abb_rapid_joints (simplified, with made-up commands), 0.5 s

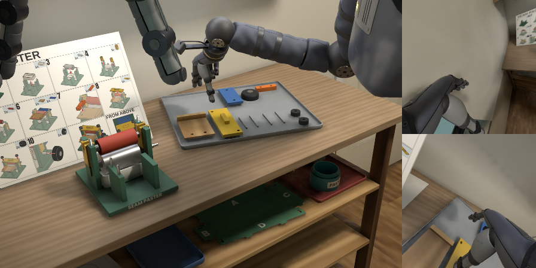R joints -3 27 5 109 -6 -91 61, 436 -456 94, -2 -2 -100, 46 -89 1, 96, tips 15 -12 123, 23 104 125, 6 107 125, -10 40 66, -21 39 60. L joints 10 83 36 112 87 -101 18, 397 463 514, 0 0 -100, -100 0 0, 96, tips 15 12 123, 21 -106 124, 4 -106 125, -13 -107 122, -28 -104 102. Torso joints 811. Base. Camera 282 738 619, 12 -87 -48, -99 -12 -4
T_ROB_R: MoveAbsJ [-2.6,27.2,5.2,108.7,-6.3,-90.9,61.1], v10, fine, tool0;
T_ROB_R: g_MoveTo 96.0;
T_ROB_R: Set_thumb [14.8,-11.9,122.7];
T_ROB_R: Set_index [23.4,104.3,124.8];
T_ROB_R: Set_middle [6.1,106.6,125.4];
T_ROB_R: Set_ring [-9.9,39.9,65.7];
T_ROB_R: Set_little [-21.4,38.7,59.5];
T_ROB_L: MoveAbsJ [10.1,82.8,36.3,112.1,87.5,-100.9,18.0], v10, fine, tool0;
T_ROB_L: g_MoveTo 96.0;
T_ROB_L: Set_thumb [15.0,12.0,123.1];
T_ROB_L: Set_index [21.1,-105.7,124.2];
T_ROB_L: Set_middle [4.0,-106.2,125.3];
T_ROB_L: Set_ring [-12.6,-106.9,121.5];
T_ROB_L: Set_little [-28.2,-104.4,102.2];
Set_torso [811.4];
Set_base [0.0,0.0,0.0];

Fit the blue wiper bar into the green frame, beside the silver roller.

T_ROB_R: MoveAbsJ [-12.1,32.1,17.1,101.1,0.2,-79.0,60.1], v300, fine, tool0;
T_ROB_R: g_MoveTo 95.4;
T_ROB_R: Set_thumb [14.8,-12.0,122.7];
T_ROB_R: Set_index [23.5,106.2,124.1];
T_ROB_R: Set_middle [6.1,106.8,125.3];
T_ROB_R: Set_ring [-9.9,40.0,65.9];
T_ROB_R: Set_little [-20.8,38.9,58.7];
T_ROB_L: MoveAbsJ [10.1,82.9,36.3,112.0,87.5,-100.9,18.0], v10, fine, tool0;
Set_base [-0.2,0.0,0.0];
